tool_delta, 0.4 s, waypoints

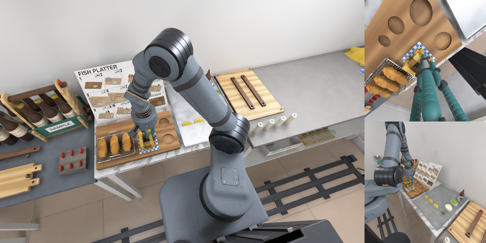R -153 716 385, 0 100 0, 96 0 28, 25. Base. Camera 802, 0 84 55, 100 0 0

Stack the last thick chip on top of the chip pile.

R500500501499500500515
